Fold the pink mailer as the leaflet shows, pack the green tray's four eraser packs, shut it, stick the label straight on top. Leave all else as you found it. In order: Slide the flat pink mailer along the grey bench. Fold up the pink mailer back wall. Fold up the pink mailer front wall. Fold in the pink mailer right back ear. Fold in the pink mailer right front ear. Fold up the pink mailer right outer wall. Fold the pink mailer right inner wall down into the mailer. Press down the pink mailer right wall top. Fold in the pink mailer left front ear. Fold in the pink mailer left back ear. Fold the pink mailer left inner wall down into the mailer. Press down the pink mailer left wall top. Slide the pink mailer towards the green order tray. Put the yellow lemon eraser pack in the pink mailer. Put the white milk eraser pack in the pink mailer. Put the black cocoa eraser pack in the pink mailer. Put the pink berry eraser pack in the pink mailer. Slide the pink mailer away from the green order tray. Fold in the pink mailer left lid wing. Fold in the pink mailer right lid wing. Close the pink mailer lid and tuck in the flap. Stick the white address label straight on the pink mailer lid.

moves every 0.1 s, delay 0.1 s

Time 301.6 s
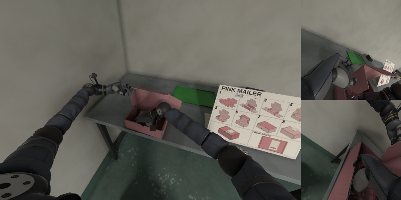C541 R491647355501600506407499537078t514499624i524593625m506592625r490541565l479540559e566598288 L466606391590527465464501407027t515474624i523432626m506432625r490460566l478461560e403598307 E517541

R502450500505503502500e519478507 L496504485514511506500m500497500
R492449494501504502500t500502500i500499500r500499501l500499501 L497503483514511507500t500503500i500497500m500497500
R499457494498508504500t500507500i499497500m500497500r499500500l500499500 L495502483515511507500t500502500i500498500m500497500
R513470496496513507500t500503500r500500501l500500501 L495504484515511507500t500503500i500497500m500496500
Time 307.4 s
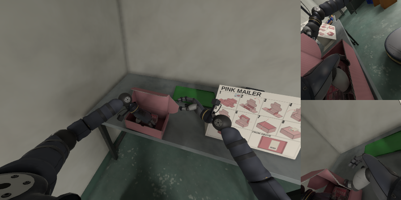C541 R539611368409526532533500594044t515519624i524578625m506578625r490540566l478539559e595618254 L491647356503600505404502530078t516501624i524408626m506409625r490460563l479461557e413605309 E517541

R472501503t500490500 Lr500500501
R473497514t500494501i500499500m500499500 Lt500497500l500500501
R475493517
R479492514t501501500i500499500m500499500 Lt500496500
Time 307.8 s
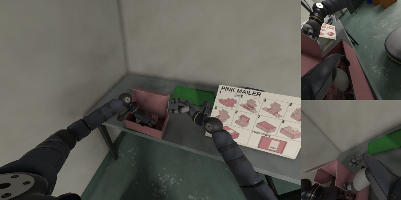C541 R529611366409526531533500595054t514512624i524581625m506581625r490540566l478539559e589621255 L492647356503600505404502529078t515501624i524408625m506408625r490460563l479461557e413605309 E517541

R485493510t502511499i500497500m500497499r500500499
R491495507t502521497i499493499m500493498r500500497l501501498 Li500499500
R494497506t503531494i499486498m500487497 Lt499497501r500500501
R495497506500501500500t503532491i499484497m500485496r500500497l501501497
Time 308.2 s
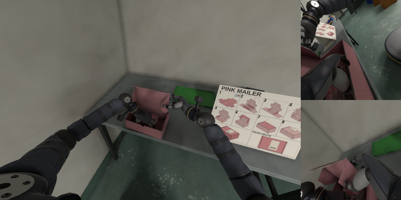C541 R521607370409526531532500595044t514518624i523577625m506577624r490540565l479539559e584621260 L492647356503600505404502530078t516501624i524408625m506408625r490460564l479461558e413605309 E517541

R495497506t502519494m500489497r500500497e499497506
R496496506t502515495i499484496m500485496r500500497l500500498e502495506 Ll500500501
R497496506500501500500t502511496i499485496m499486496r500500497l500500498e500496506
R498496505t502513496i499487497m499487497r500500497l500500498e498498504 Lt499496500i500499500
